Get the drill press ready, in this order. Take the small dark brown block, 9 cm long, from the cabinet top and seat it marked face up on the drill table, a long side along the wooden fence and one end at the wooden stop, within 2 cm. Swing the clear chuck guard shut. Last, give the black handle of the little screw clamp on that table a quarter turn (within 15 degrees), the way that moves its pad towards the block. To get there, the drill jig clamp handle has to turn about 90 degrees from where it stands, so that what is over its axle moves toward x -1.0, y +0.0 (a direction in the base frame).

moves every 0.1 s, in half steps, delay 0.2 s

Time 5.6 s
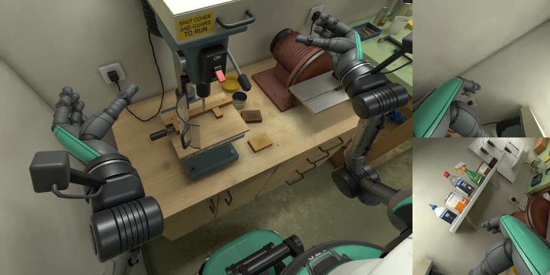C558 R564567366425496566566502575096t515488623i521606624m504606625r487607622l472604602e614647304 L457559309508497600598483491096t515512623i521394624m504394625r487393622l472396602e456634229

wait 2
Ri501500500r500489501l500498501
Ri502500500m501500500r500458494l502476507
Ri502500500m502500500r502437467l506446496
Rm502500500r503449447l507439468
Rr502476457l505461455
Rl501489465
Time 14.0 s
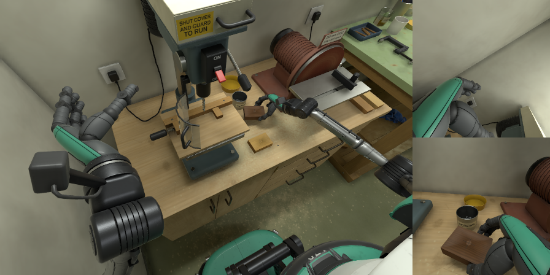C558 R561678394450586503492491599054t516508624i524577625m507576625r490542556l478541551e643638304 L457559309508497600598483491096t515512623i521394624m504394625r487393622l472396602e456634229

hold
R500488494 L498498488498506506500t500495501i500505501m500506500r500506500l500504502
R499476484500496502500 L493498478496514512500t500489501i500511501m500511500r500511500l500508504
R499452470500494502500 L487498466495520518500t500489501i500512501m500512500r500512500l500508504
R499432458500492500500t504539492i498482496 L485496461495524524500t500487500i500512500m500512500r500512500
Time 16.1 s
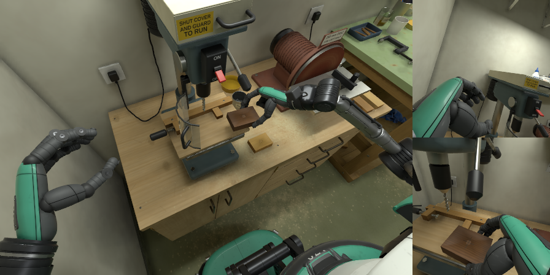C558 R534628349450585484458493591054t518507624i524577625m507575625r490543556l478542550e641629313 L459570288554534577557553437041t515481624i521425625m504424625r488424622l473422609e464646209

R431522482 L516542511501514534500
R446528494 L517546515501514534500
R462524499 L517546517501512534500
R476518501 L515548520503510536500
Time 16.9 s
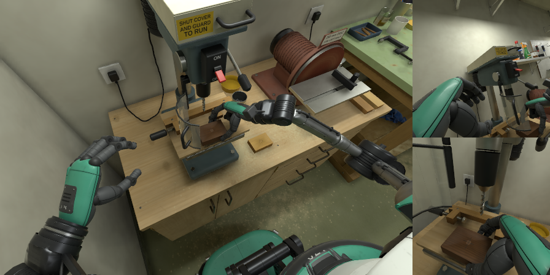C558 R511636343450585480452492587054t518507624i524577625m507575625r490543556l478542550e622635315 L464589293546555570514573433042t515481624i521425625m504424625r488424622l473422609e471652208

Rt501540491 L511558534501508536500
L511556534501506534500
L509546526501506526500
L507530518501504518500
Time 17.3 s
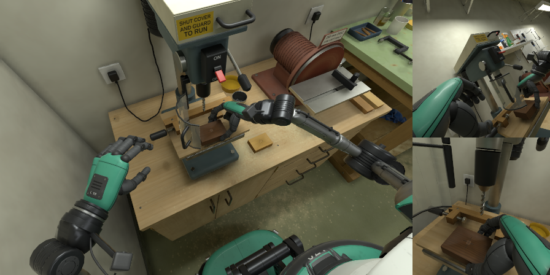C558 R510636343450585480452492587054t518507624i524577625m507575625r490543556l478542550e622635315 L467603300533567567487573433042t515481624i521425625m504424625r488424622l473422609e473653207

L502514508
hold
L500498498500500500500
hold
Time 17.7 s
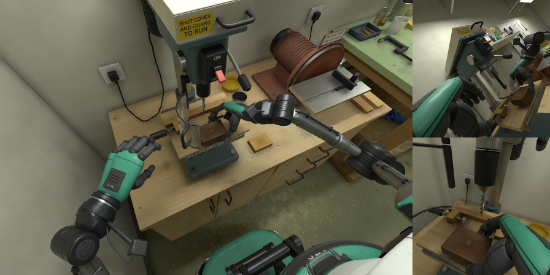C558 R511636343450585480452492587054t518508624i524577625m507575625r490543556l478542550e622635315 L468610305525570566475571434042t515481624i521425625m504424625r488424622l473422609e474653206

L502498500
hold
R500500502
R496504506500498500500
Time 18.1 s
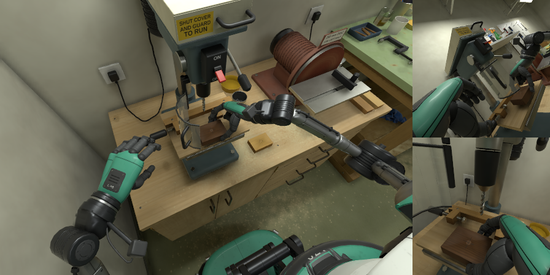C558 R511636343450585480452492587054t518508624i524577625m507575625r490543556l478542550e622635315 L468610304525571566475571434042t515481624i521425625m504424625r488424622l473422609e474653206

R492506512
R491508516500498500500
R492508514502498500500
R492508514502498500500
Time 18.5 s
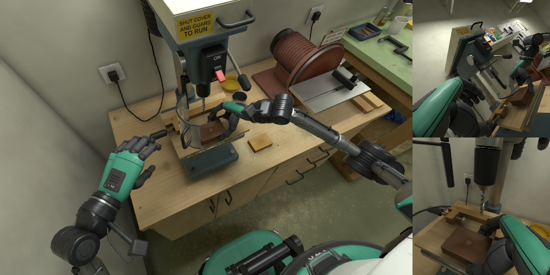C558 R510637344451585480451492587054t518508624i524577625m507575625r490543556l478542550e621635315 L468610305525571566475571434042t515481624i521425625m504424625r488424622l473422609e474653206

R494506510
hold
hold
hold
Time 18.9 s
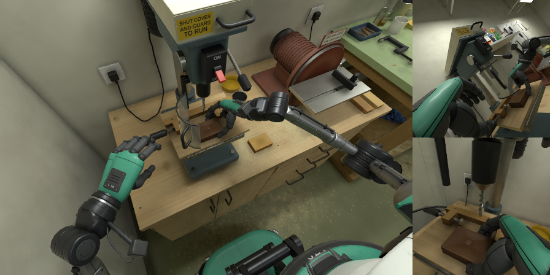C558 R508639347451585480450491586054t518507624i524577625m507575625r490543556l478542550e620635315 L468610305525571566475571434042t515481624i521425625m504424625r488424622l473422609e474653206

Rt500520498i499491498m499490497
Rt499500500i500499500m500499500
Rt500499500i500501500m500501500
Rt500499500i500502500m500502500 L500500500
Rt500499500i500502500m500502500
Rt500498500i500503500m500503500
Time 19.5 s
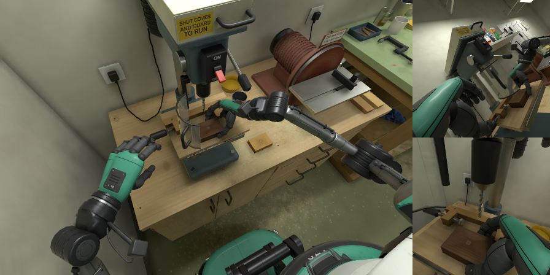C558 R508639348451585480450492586057t519505624i524579625m507576625r490543556l478542550e620635315 L468610305525571566475571434042t515481624i521425625m504424625r488424622l473422609e474653206

Rt498495500i500508500m500512500r500498504l500499503
Rt496492500i500511500m500518500r500499503
Rt495492500m500513500r500498507l501498506
Rt494494500m500504500r500499504l501499503
Rt494497499r500500504
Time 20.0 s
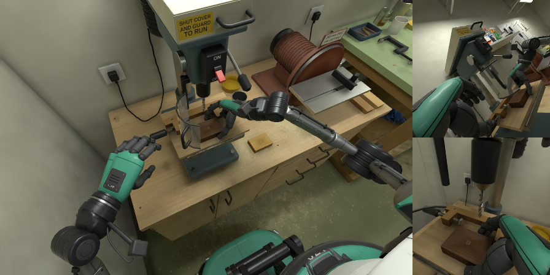C558 R508639348451585480450492586071t519502624i524587626m507588626r490542558l478541553e620635315 L468610305525571566475571434042t515481624i521425625m504424625r488424622l473422609e474653206

Rt494499499r500500502l500500502
R502502500504502500500t493500499r500500502
R504498500510506502500t493501499m499499500r500500502
R508494498516512505500r500500502l500500502
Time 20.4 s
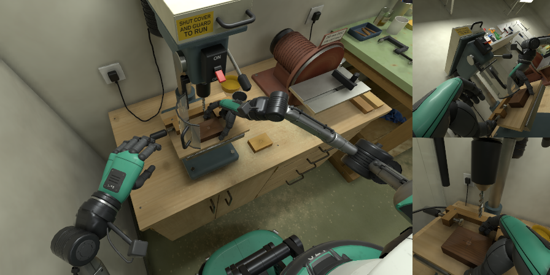C558 R508639347451585480450492586080t517497624i524591625m507593626r490541564l478540557e620635315 L468610305525570566475571434042t515481624i521425625m504424625r488424622l473422609e474653206

R510490496520518507500t494503500r500499501
R510488494522522509500r500499501l501500501
R510488494524524511500t496503500
R508492492522524511500
